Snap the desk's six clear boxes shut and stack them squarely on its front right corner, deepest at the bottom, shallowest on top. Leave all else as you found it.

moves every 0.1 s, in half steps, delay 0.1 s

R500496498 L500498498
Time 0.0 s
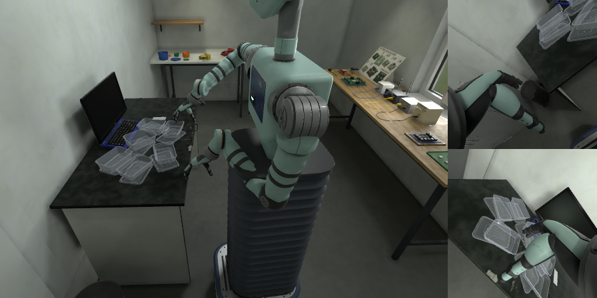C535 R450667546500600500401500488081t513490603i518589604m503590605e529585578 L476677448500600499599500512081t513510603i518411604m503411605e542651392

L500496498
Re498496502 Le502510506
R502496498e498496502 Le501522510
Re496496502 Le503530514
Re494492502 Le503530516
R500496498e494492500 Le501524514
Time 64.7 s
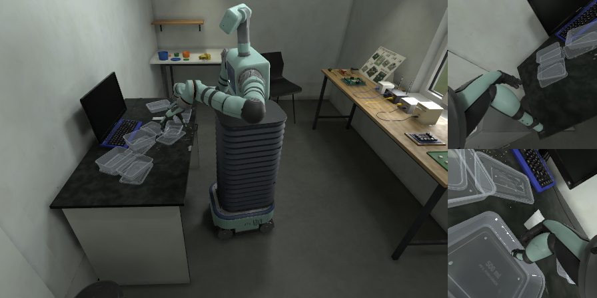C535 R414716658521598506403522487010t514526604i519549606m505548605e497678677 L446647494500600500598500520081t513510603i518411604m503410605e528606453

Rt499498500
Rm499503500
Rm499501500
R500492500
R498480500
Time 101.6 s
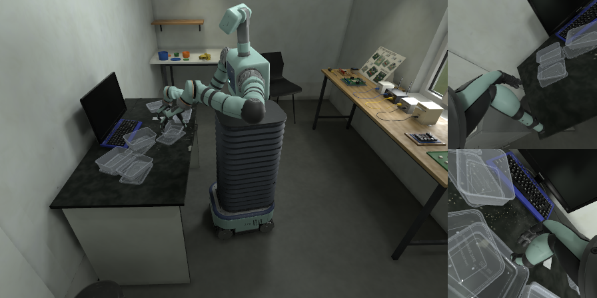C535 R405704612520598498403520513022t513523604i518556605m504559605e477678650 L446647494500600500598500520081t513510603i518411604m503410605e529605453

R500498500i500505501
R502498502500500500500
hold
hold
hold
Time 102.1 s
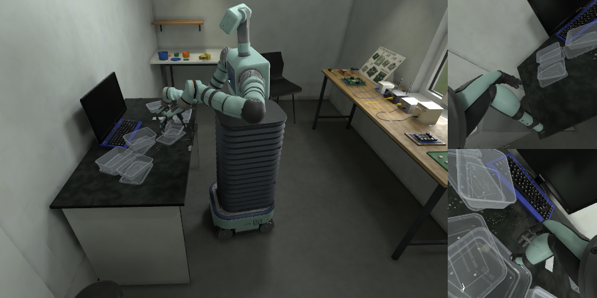C535 R404704611520598498403520513026t513520605i518559605m504559606e477678650 L446647494500600500598500520081t513510603i518411604m503410605e529605453

hold
R502506502
R504516502
R506526502
R508534502
R508532502500502498500
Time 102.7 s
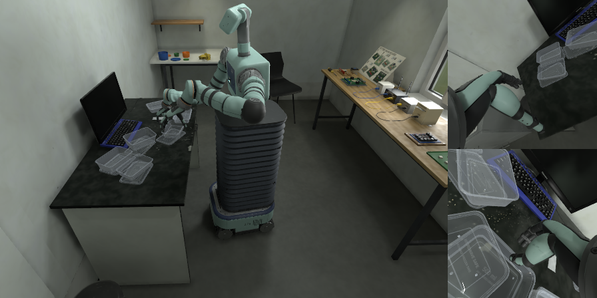C535 R405709611520598498403520513026t513520605i518559605m504559606e478678652 L446647494500600500598500520081t513510603i518411604m503410605e529605453

R508526502
R508520502500500500500
R504512502
hold
hold
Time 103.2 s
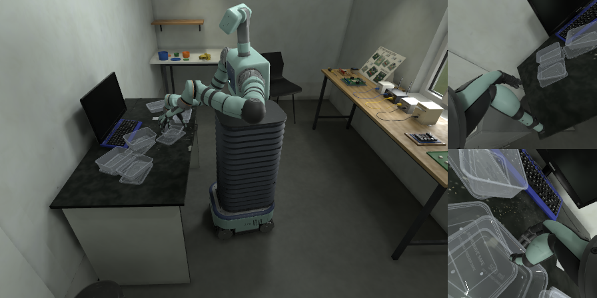C535 R406715611521598499403521514026t513520605i518559605m504559606e480679652 L446647494500600500598500520081t513510603i518411604m503410605e529605453

hold
Rt500507500i500496501m500494500
Ri500496501
Ri500495500m500494500
Rt500505499i500492499m500494499
Rt500505499i500492499m500494499
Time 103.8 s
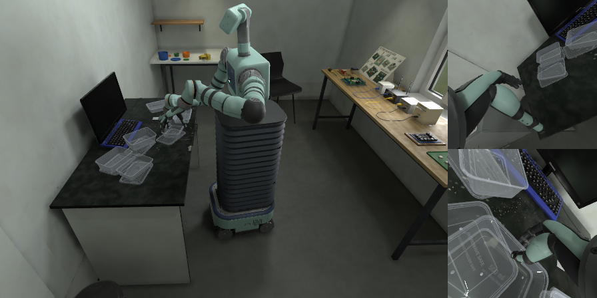C535 R406715611521598499403521514014t513527605i518553606m504552606e480679652 L446647494500600500598500520081t513510603i518411604m503410605e528605453

Rt500504500m500494500
Ri500495500m500495500
Rt500503500i500496500m500495500
Rt500504500i500495500m500495500
Rt500505500i500495500
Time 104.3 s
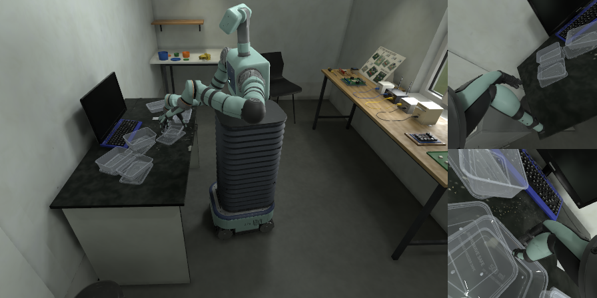C535 R406715611521598499403521514001t513532604i518545605m504544605e480679652 L446647494500600500598500520081t513510603i518411604m503410605e528605453

Rt500503500
Rt500505498i499497498m500498498
Rt501511495i499493496m500496497
Rt502516493i499491495m500495497
hold
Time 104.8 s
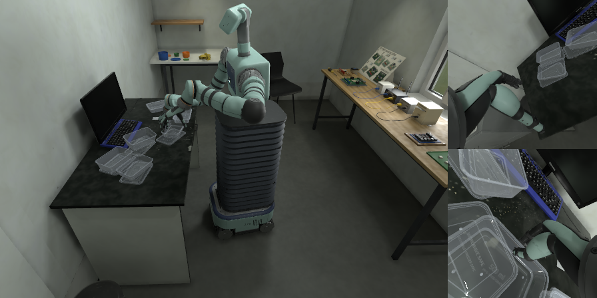C535 R406715611521598499403521514000t513533604i517543605m504543605e480679652 L446647494500600500598500520081t513510603i518411604m503410605e528606453

R502496502i499491496
R502492502t501515494
R502482502
R502470500
R502458500
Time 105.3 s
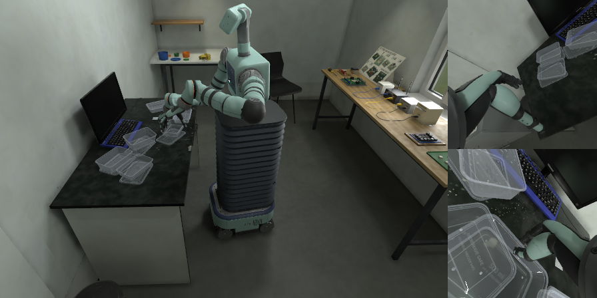C535 R406712611520598498403520514000t513534604i517543605m504543605e479679652 L446647494500600500598500520081t513510603i518411604m503410605e529605453

R502442502e489496489
R502436502e483492491
R500440502e478488497
R500450502e480488499
R502466502
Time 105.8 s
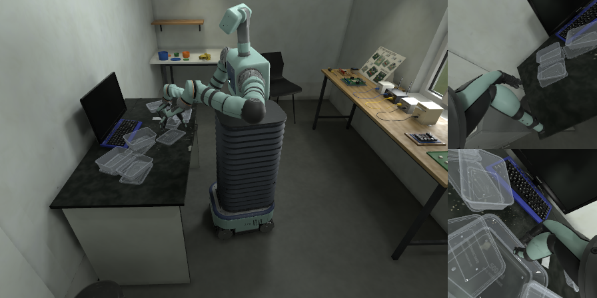C535 R406697611520598498403520514000t513534604i517543605m504543605e476677650 L446647494500600500598500520081t513510603i518411604m503410605e529605453

R502480500
hold
hold
hold
B500502500
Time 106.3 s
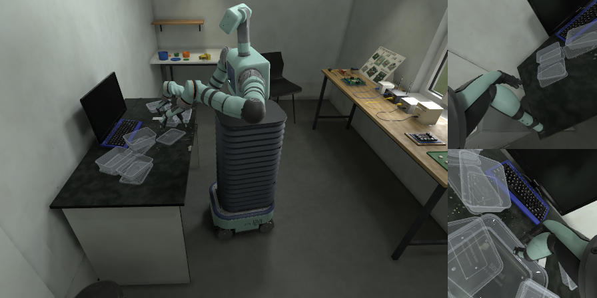C535 R406695611520598499403520514000t513534604i517543605m504543605e475677649 L446647494500600500598500520081t513510603i518411604m503410605e529605453

B501508500
B503516500
B505524500
B506532500
B507540500
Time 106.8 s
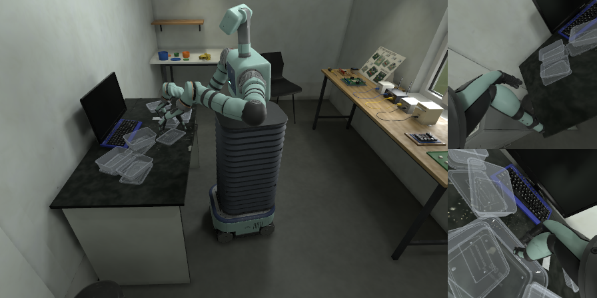C535 R407695601521598498403521514000t513534604i517543605m504543605e475677638 L446647484500600500598500520081t513510603i518411604m503410605e529606442

B508546500
B509552500
B510557500
B511561500
B511564500
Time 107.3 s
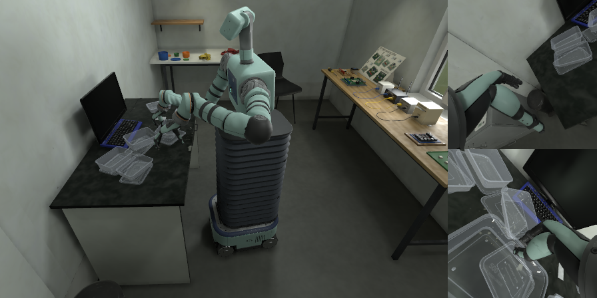C535 R407695570521598498403521514000t513534604i517543605m504543605e476677608 L447647454500600500598500520081t513510603i518411604m503410605e529606412

B512567500
R502496500 B512567500
B512567500
B512566500
B511563500
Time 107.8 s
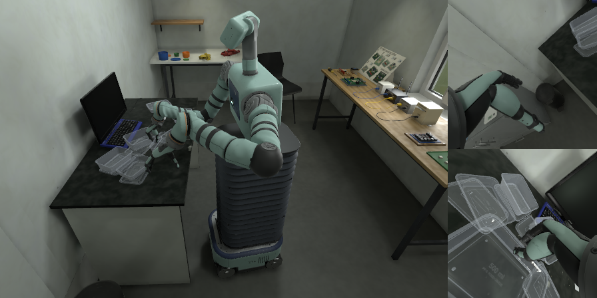C535 R408695532520598499403520514000t513534604i517543605m504543605e477677570 L448647415500600500598500520081t513510603i518411604m503410605e530605374

B510560500
B510556500
B509551500
B508545500
B507538500
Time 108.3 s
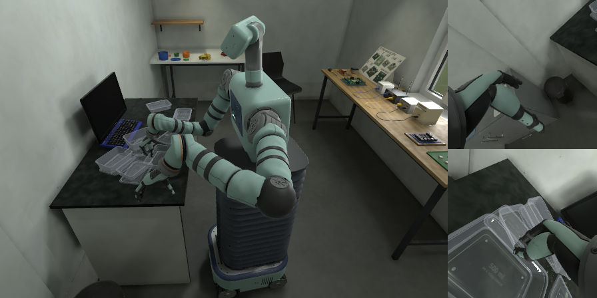C535 R409695501520598499403520514000t513534604i517543605m504543605e478677540 L449647384500600501598500520081t513510603i518411604m503410605e531606343

B505530500
B504522500
B503514500
B501506500
hold
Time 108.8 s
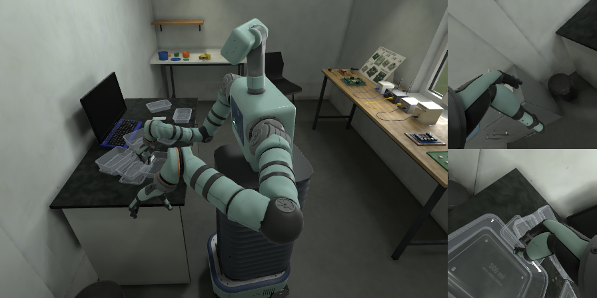C535 R409695490521598499403521514000t513534604i517543605m504543605e478677529 L449647373500600500598500520081t513510603i518411604m503410605e531606332

hold
hold
Rt500515494
hold
hold
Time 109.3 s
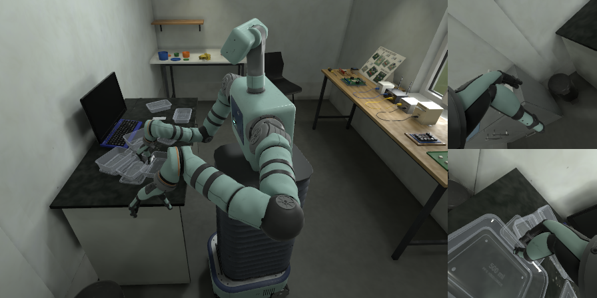C535 R409695491521598499403521514000t512534604i517543605m504543605e478677529 L449647374500600500598500520081t513510603i518411604m503410605e531605332

hold
hold
R503500512
R505504522500498500500
R507510541500494500500
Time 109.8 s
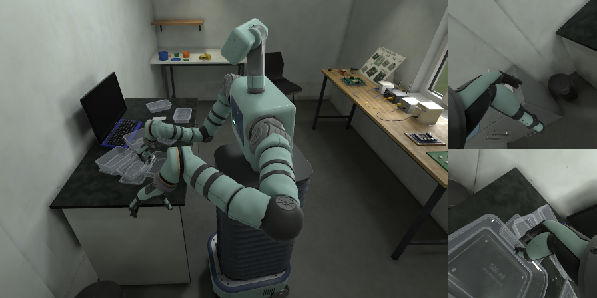C535 R410695493521598499403521513000t512534604i517543605m504543605e479677531 L449647374500600500598500520081t513510603i518411604m503410605e531605332

R510516557498492500500
R513522575498492500500
R515526585498490500500
R514528589498490500500
R514528591500490500500
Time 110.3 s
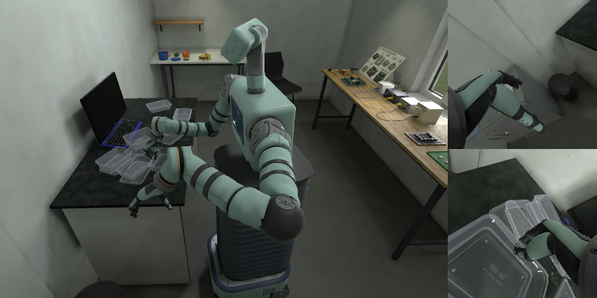C535 R413702513521598499402521504000t512534604i517543605m504543605e488677549 L449647374500600500598500520081t513510603i518411604m503410605e531605332

R514526589500490498500
R515526585498490498500
R513524575498490500500
R512518561500492500500
R507510543
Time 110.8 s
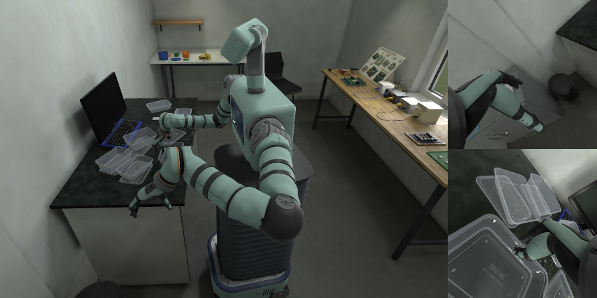C535 R417710535521598501402521495000t512534604i517543605m504543605e497673564 L449647374500600500598500520081t513510603i518411604m503410605e531606332

R504506524500498500500
R503502510
hold
hold
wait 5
R502504498502498502500
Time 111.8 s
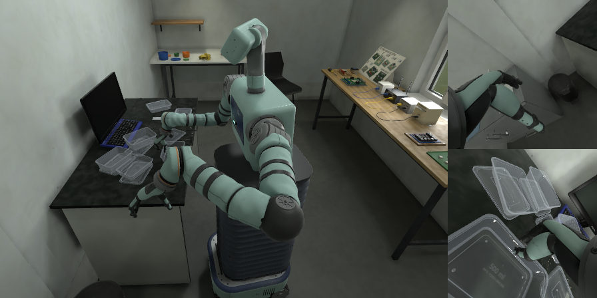C535 R417711538521598501403522494000t512534604i517543605m504543605e499673565 L449647374500600500598500520081t513510603i518411604m503410605e531606332

R504514498
R504520500502498500500
R504520500504498500500
R502514498
R502508500
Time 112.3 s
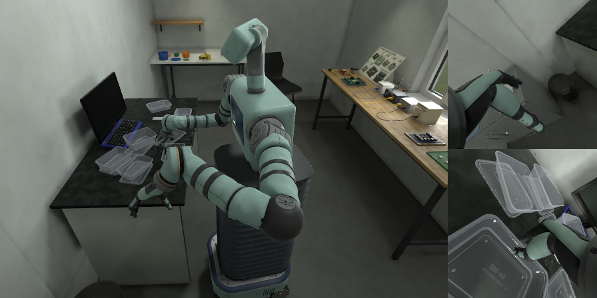C535 R418716538521598504403521493000t512534604i517543605m504543605e500674564 L449647374500600500598500520081t513510603i518411604m503410605e531606332

hold
hold
hold
Rt501507497i500496498m500497498
Rt499500500i500499500m500499500
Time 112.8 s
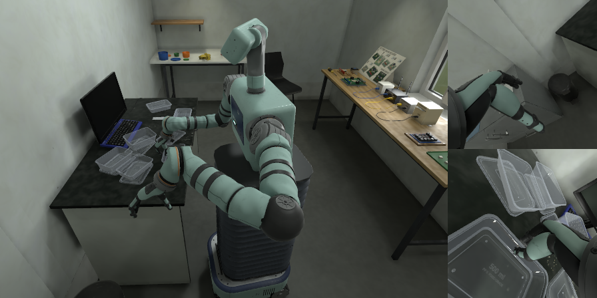C535 R418717538521598504402521493000t512534604i517543605m504543605e500674564 L449647374500600500598500520081t513510603i518411604m503410605e531606332

Rt500499500i500501500m500501500
Rt500499500i500502500m500502500
Rt500498500i500502500m500503500
Rt500498500i500503500m500503500
Rt500491500i500509500m500510500
